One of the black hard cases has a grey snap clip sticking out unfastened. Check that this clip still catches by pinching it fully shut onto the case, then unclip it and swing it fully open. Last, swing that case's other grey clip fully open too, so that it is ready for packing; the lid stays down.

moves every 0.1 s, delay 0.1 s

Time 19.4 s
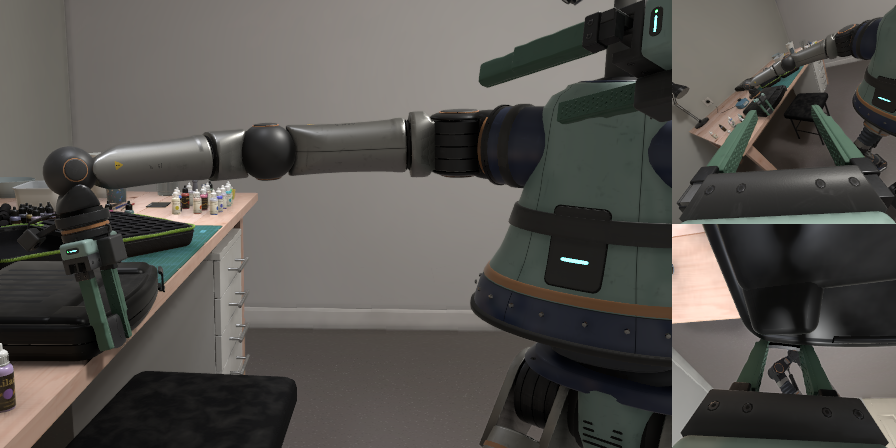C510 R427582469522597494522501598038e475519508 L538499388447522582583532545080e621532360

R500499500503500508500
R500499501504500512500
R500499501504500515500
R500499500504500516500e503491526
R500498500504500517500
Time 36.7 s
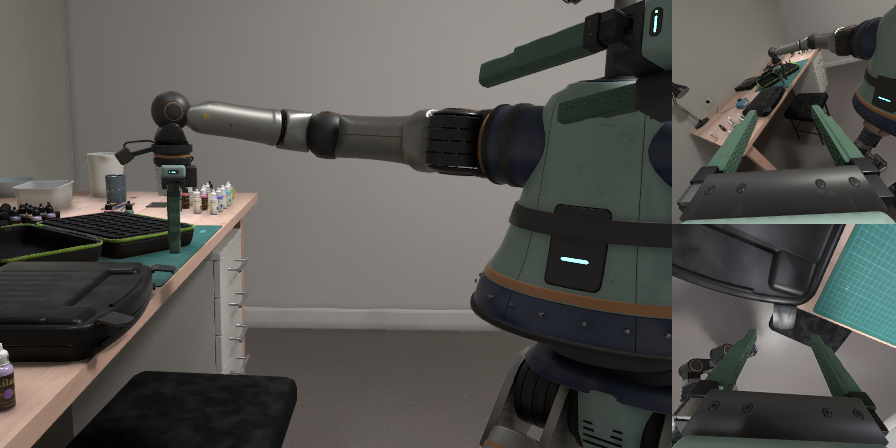C510 R431564543496600499474500597080e498515563 L538499388447522582583532545080e621532360

R524493506495500515500
R523493506495500515500
R520494504496500512500
R514496502498500508500
R507498501499499504500
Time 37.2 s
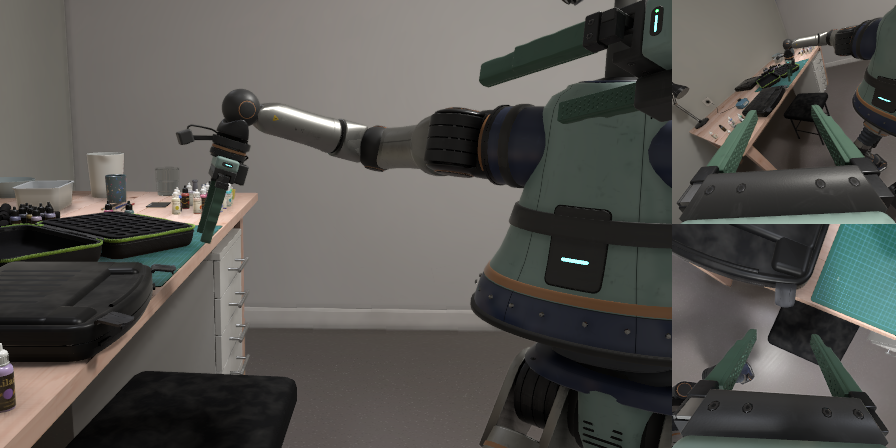C510 R444560546468594492475500597080e525523579 L538499388447522582583532545080e621532360

hold
R501500501499500500500
R500500500
R500500500500500500500
hold
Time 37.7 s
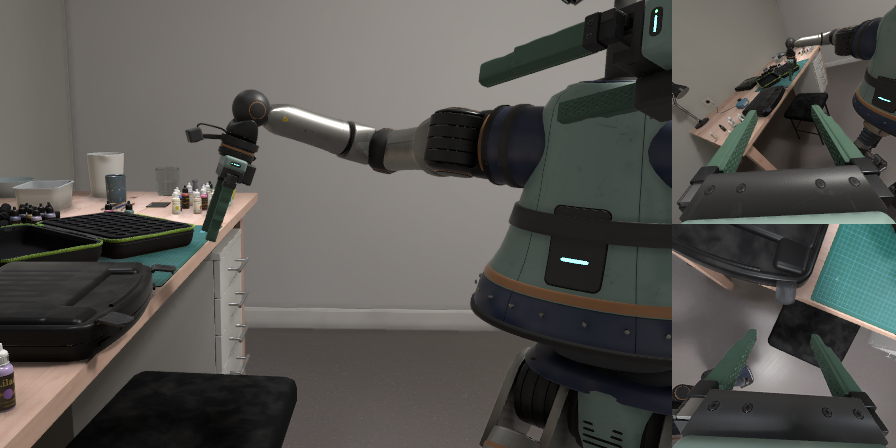C510 R445560546467594491475500597080e527523579 L538499388447522582583532545080e621532360

hold
hold
hold
hold
hold
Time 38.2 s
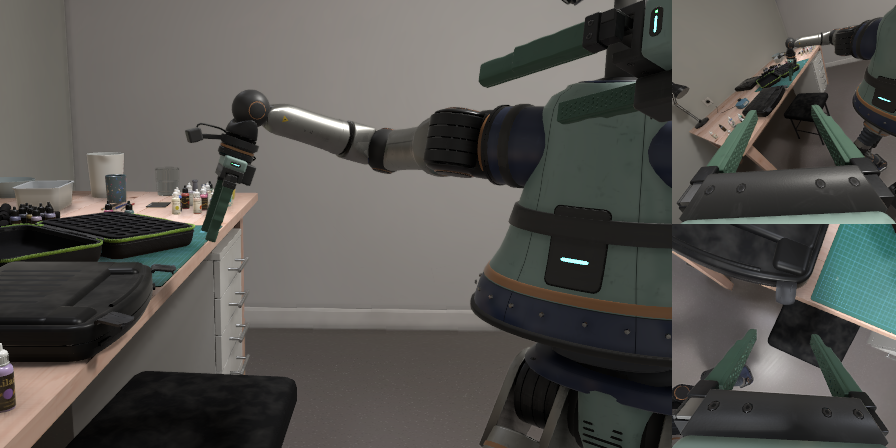C510 R445560546467594491475500597080e527523579 L538499388447522582583532545080e621532360

hold
hold
hold
hold
hold
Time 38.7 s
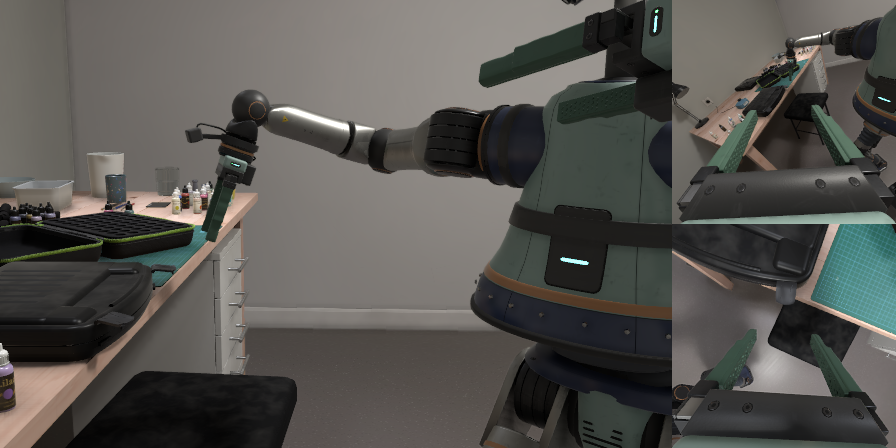C510 R445560546467594491475500597080e527523579 L538499388447522582583532545080e621532360

done
